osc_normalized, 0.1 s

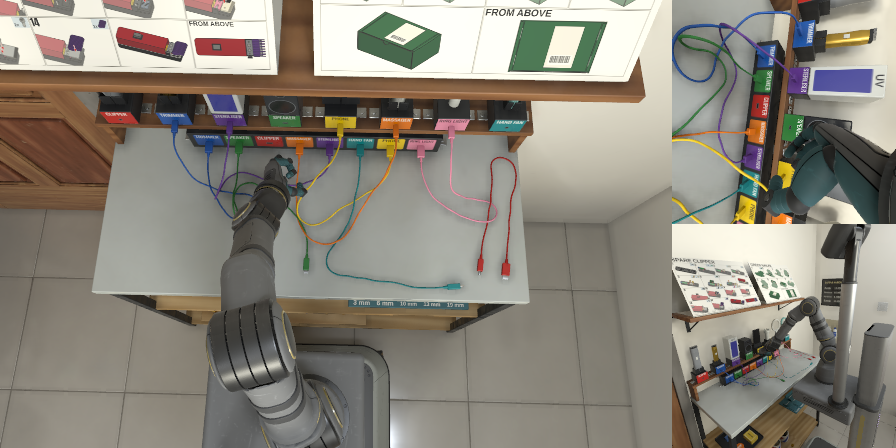R 515 35 163, 31 -60 -74, 88 47 0, 17, tips 14 19 90, 14 60 92, 6 37 62. Base. Camera 117 -52 1145, 29 1 -96, 2 -100 0

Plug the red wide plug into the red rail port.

[-0.019, -0.036, -0.004, 0.000, 0.000, 0.000, 0.57, 0.000, 0.000, 0.000, 0.000, 0.000, 0.000, 0.000, 0.000, 0.000, 0.000, 0.000, 0.000]
